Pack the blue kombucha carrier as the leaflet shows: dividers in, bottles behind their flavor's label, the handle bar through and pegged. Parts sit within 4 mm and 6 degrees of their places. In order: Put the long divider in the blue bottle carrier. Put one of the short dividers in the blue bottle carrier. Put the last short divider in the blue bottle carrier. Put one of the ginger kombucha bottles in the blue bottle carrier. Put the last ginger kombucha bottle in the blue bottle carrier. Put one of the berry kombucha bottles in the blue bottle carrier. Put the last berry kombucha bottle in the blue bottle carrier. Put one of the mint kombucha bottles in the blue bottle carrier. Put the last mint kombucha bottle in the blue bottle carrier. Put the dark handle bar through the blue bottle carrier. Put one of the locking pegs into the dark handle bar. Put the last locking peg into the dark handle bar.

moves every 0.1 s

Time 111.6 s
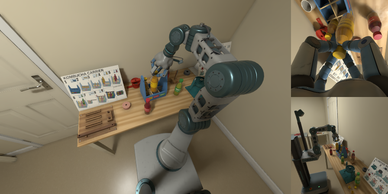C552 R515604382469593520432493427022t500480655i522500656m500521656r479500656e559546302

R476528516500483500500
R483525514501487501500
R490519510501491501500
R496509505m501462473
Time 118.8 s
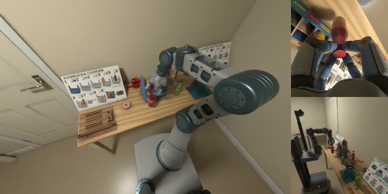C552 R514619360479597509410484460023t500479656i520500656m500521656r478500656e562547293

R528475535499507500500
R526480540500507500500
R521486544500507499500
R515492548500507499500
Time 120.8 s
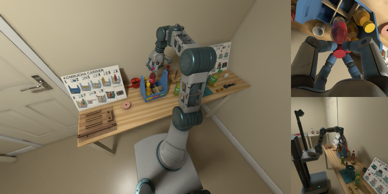C552 R515616408483598513402485488023t500479656i520500656m500521656r478500656e547551332

R500512500
R500516500m499463473r538499472
R500521500
R500525499
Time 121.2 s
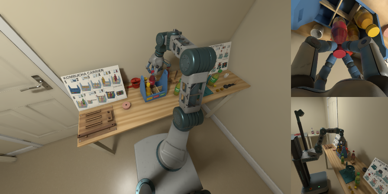C552 R514624409483598513402484488023t500479656i520500656m500521656r479500656e547551333

R500527499
R500525499
R501519500
R501510500e503503503
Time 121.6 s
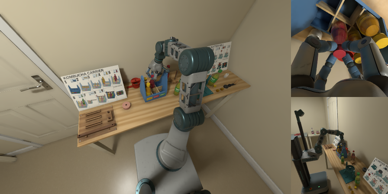C552 R514635408483598513402484488023t500479656i520500656m500521656r479500656e547552334

R500502499
Ri465499475m499463473r538499472
hold
hold
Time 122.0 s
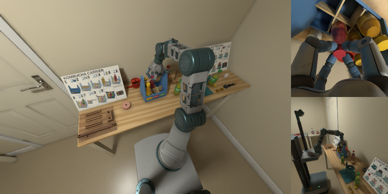C552 R514636408483598513402484488023t500479656i520500656m500521656r479500656e547553334

R500500500t500512494i480499489m499480488r521499488
R500500500t500501500i499500500m500499500r499500500
Rt500498500i502500500m500502500r498500500
Rt500497500i503500500m500503500r497500500
hold
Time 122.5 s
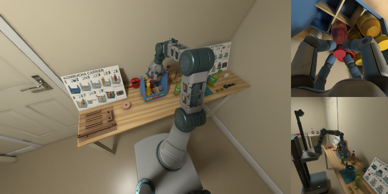C552 R514636409483598513402484488030t500476656i523500656m500525656r475500657e547553334

hold
hold
hold
R500494500
R500484500
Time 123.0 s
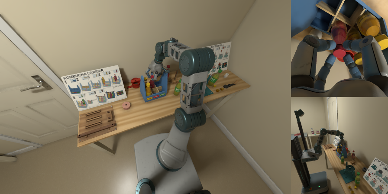C552 R514634408483598513402484488031t500476656i524500656m500525656r474500657e547553334

R499476501501503500500
R498473503503507499500t500499500i502500500m500501500r499500500
R498475508505511498500t500497501i503500501m500502501
R498478516506512497500i504500501r498500500
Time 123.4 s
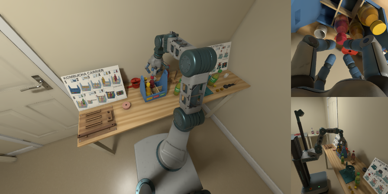C552 R514623411486597520401486499033t500474656i526500657m500526657r474500657e546551331

R503481526506513497500t500494501i506500501m500506501r495500501
R510484535507514497500t500495501r495500501
R519488539507513497500i504500500
R526493539506511497500i502500500
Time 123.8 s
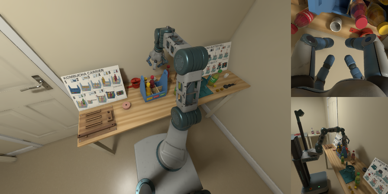C552 R520617426495595530402489516043t500469657i531500657m500532657r469500658e542552336

R533499538505509498500t500499500
R538505535504507499500r499500500
R541510530503505499500
R542514526503504499500
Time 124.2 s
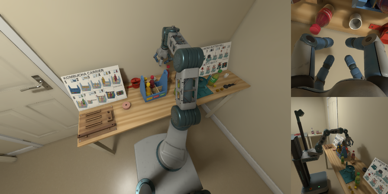C552 R535620440499594534404490525045t500468657i531500657m500532657r468500658e544557345

R542516523
R541517520502502499500
R535516516
R525512511501501500500
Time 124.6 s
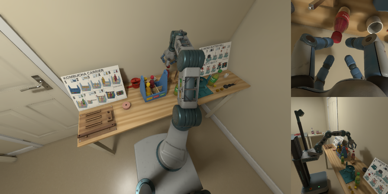C552 R551627448501593536404491527045t500468657i532500657m500532657r468500658e550563352

R516507507501501500500
hold
hold
hold
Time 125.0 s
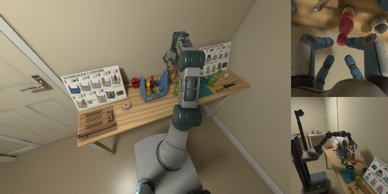C552 R554628449501593536404490528045t500468657i532500657m500532657r468500658e552564353

hold
R500508499
R499515498
R499518499
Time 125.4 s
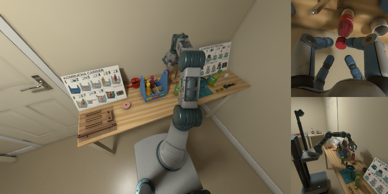C552 R554632449501593536404490528045t500468657i532500657m500532657r468500658e552564353

R500516500
R500515500
R500513500
R500508499
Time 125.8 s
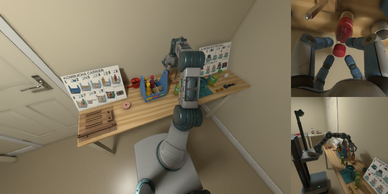C552 R554638449501593536404490528045t500468657i532500657m500532657r468500658e552565354

hold
hold
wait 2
Rt500512500i489500500m500488500r512500500
hold
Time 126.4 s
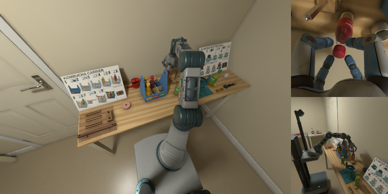C552 R554638449501593537404490528041t500470657i530500657m500530658r470500658e552565354

Rt500511500i488500500m500488500r512500500
Rt500504497i492500496m500491496r509500495
Rt500511493i481500489m500480488r521500488
Rt500513491i478500486m500477485r524500485
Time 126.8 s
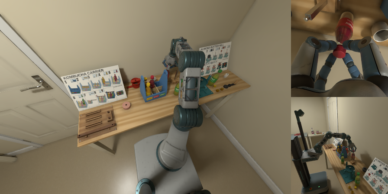C552 R554638448501593536404490528024t500478656i523500657m500522657r477500657e552565354

R500492500t500514492i477500486m500477486r524500486
R499478500t500515492i474500485m500475485r526500484
R497462499501499500500t500518490i470500481m500470481r530500480e499495496
R493451497t500520488i466500477m500467477r534500477e497495495
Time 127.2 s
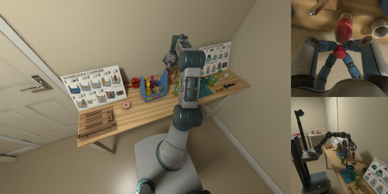C552 R553630448501593537404490527023t500479655i522500656m500521656r478500656e552564352

R487446494500498499500t500523486i463500474m500464474r537500474e493494495
R481447491500498499500e488493496
R474450488500497500500t500522487m500464474e484492495
R469454485500497500500e481491494
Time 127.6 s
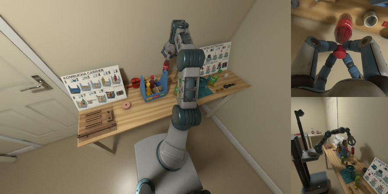C552 R546609445500593537403491524022t500480655i522500656m500521656r479500656e548561350

R466458482499497500500e477490491
R463463477499497500500e474487488
R462467473500497500500e473485482
R462470468500496500500
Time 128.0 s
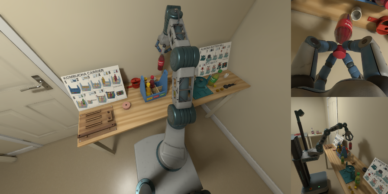C552 R531593436498593536402490520022t500480655i522500656m500521656r479500656e539556344

R467474463499495500500
R473479459499495499500
R484484457499494499500
R494488454499494500500
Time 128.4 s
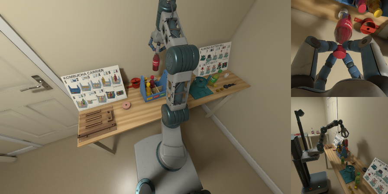C552 R520584420496593536401491512022t500480655i522500656m500521656r479500656e533549330

R508493453499494500500
R519498453499493500500
R524504456499493500500
R526510462499493500500
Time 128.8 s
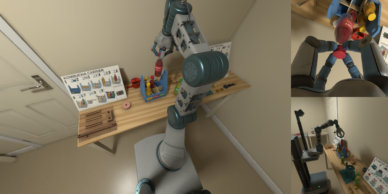C552 R525584401493593535400491503022t500480655i522500656m500521656r479500656e547546312

R521516470498493500500
R512522478498494501500
R503529486499495501500
R494534492499495501500i463500473
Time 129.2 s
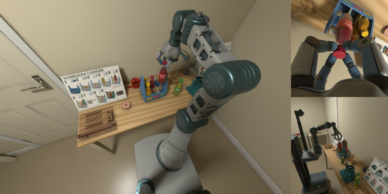C552 R531593391490594533401491495022t500480655i522500656m500521656r479500656e558546302

R485538498499495500500
R479541503500495500500
R478537505500496500500
R481527504
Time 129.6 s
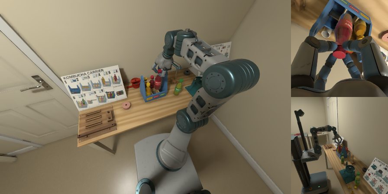C552 R524610392488594532401491488022t500480655i522500656m500521656r479500656e557546304

R488515503500499501500
R495505501
hold
hold
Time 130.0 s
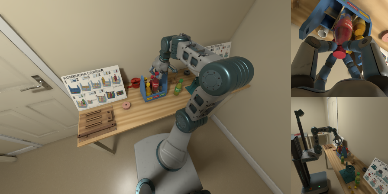C552 R520614393487594532401491487022t500480655i522500656m500521656r479500656e556546305

hold
R500504500499500500500
R501509501498500500500
R501512501
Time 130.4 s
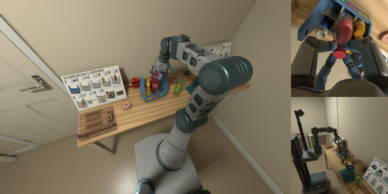C552 R521616393487594530401491487022t500480655i522500656m500521656r479500656e555546307

R500513500499500501500t500521488i463499473m501464474r537499474
R500516499
R500521500
R500525500e502501507
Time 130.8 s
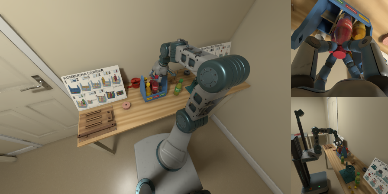C552 R520624393486595529401490487022t500480655i522500656m500521656r479500656e555546309

R500527499
R501525499
R500521499
R500511500
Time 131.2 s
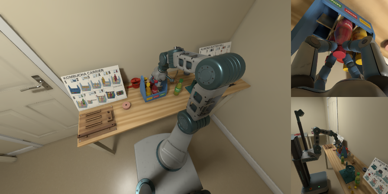C552 R520635393486595529401490487022t500480655i522500656m500521656r479500656e555546312

hold
hold
R500498499i462499472m501464473r537499474
Ri462499472m501464473r537499474
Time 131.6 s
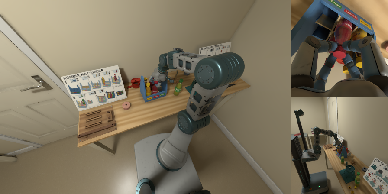C552 R521636393486595529401490487022t500480655i522500656m500521656r479500656e555546312

Ri462499472m501464473r537499474
R500500500t500516492i470499481m501471482r529499482
Rt500506498i489500495m500490495r510500495
Rt500499500i501500500m500501500r499500500
R500499499t500497500i503500500m500503500r497500500
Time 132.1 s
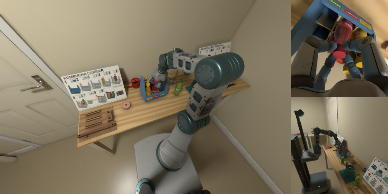C552 R521636393486595529401490487025t500478656i523500656m500522656r477500656e555546313

hold
hold
R500498500
R500489500t500501500
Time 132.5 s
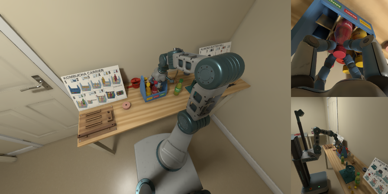C552 R520636393486595529401490487030t500476655i525500656m500525656r475500656e555546312

R501480499
R504477497501503498500
R510479495501507497500t500498500i501500500m500501500r499500500
R520476492501509496500t500496501i502500501m500502501r498500501
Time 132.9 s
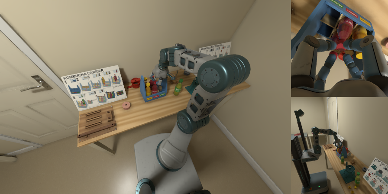C552 R523627392490595531401492492029t500477655i525500656m500525656r475500656e556546308

R532472491502509496500t500492502i506500501m500506501r494500501
R542474494502508496500i506500501m500506501r494500501
R547480499501507496500t500495501
R550490506501507497500
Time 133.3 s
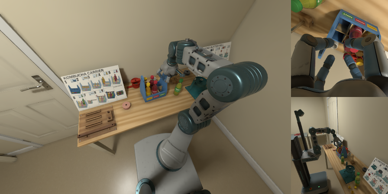C552 R539617390498594534400497504042t500469657i531500657m500530657r469500657e560546299

R550498510501506497500
R549508514501506497500m500501500r499500500
R547515516501506497500
R544521516501505497500
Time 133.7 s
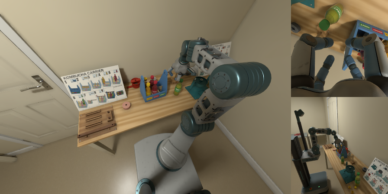C552 R560619395505594535401501512044t500468657i532500657m500532657r468500658e562546302

R540522515501504498500
R531519512501503498500
R522514509
R511507505
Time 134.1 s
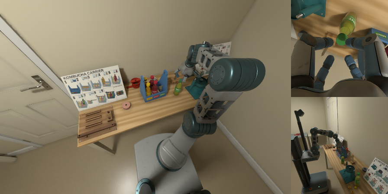C552 R573627400508593535401503516045t500468657i532500657m500532657r468500658e564546308

hold
hold
R499500500
hold
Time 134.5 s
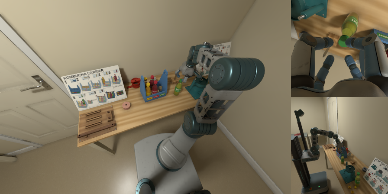C552 R574628401509593535401503516045t500468657i532500657m500532657r468500658e565546309

R499505500
R498511499
R498516498
R499517499
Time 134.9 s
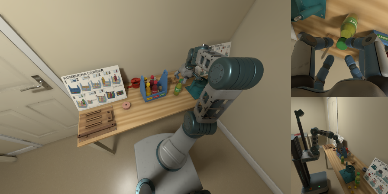C552 R574632401509593535401503516045t500468657i532500657m500532657r468500658e565547310

R500516499
R500514499500501500500
R500510499
hold
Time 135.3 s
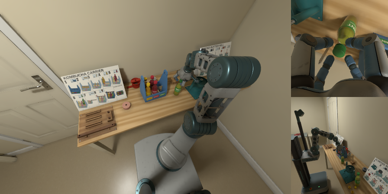C552 R574638400509593535402503517045t500468657i532500657m500532657r468500658e565547312

R500501500
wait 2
Rt500512500i489500500m500488500r512500500
hold
Rt500511500i488500500m500488500r512500500
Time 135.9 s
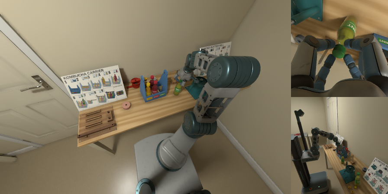C552 R574638400509593535402503517029t500477658i525500657m500525658r475500658e565547312

Rt500504497i492500496m500492496r509500495
Rt500511492i481500488m500481488r521500487
Rt500514491i477500486m500478486r524500485
R500493501t500515492i476500486m500477486r525500485
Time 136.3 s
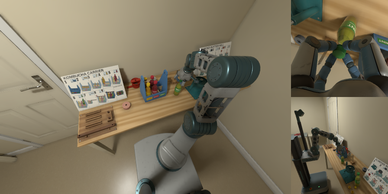C552 R574638400509593535402503517023t500479656i522500656m500521656r478500656e565547312

R500480501t500515492i474500485m500476486r526500485
R500470504t500518490i470500481m500471482r530500481
R499463510t500521488i466500477m500468478r534500478e501500498
R497463519t500523486i463500474m500464475r537500474
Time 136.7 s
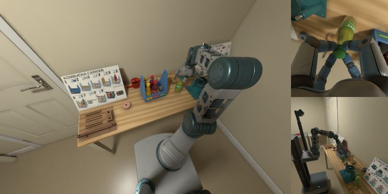C552 R574628402509593535402503517023t500479655i522500656m500521656r478500656e565547310

R495467528500501500500
R489473537500502500500
R483478543500502499500t500522487
R476483543501502499500
